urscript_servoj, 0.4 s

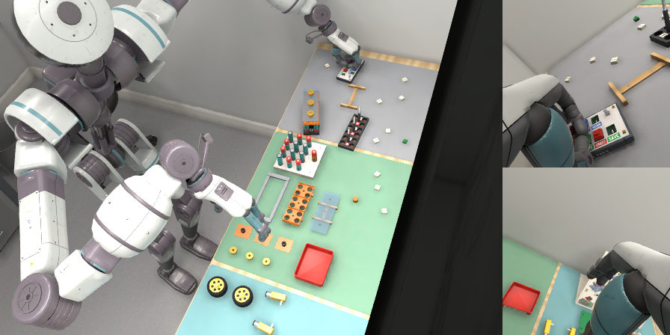R joints 100 48 -66 126 -120 97 -110, 627 -124 408, 0 0 -100, 100 0 0, 119, tips 21 -14 152, 30 130 154, 6 130 155. L joints 79 96 -106 82 158 -10 -65, 457 826 21, 9 1 -100, -99 -12 -9, 0, tips 23 -48 132, 27 -70 134, 9 -55 79. Torso joints 515. Base. Camera 1128 -561 1558, -40 42 -82, 83 54 -14
servoj([1.7525, 0.8350, -1.1556, 2.1933, -2.0932, 1.6921, -1.9263]) # right
rq_move(0) # right
set_thumb([0.021, -0.014, 0.152]) # right
set_index([0.030, 0.130, 0.154]) # right
set_middle([0.006, 0.130, 0.155]) # right
servoj([1.3874, 1.6833, -1.8429, 1.4334, 2.7489, -0.1760, -1.1278]) # left
rq_move(255) # left
set_thumb([0.023, -0.048, 0.132]) # left
set_index([0.027, -0.070, 0.134]) # left
set_middle([0.009, -0.055, 0.079]) # left
set_torso([0.515])
set_base([0.000, 0.000, 0.0000])

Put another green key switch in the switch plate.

servoj([1.7596, 0.8266, -1.1553, 2.1897, -2.0927, 1.6992, -1.9249]) # right
servoj([1.3850, 1.6792, -1.8442, 1.4277, 2.7522, -0.1814, -1.1282]) # left
set_thumb([0.026, -0.061, 0.126]) # left
set_index([0.029, -0.056, 0.128]) # left
set_torso([0.513])
set_base([0.000, 0.000, 0.0003])
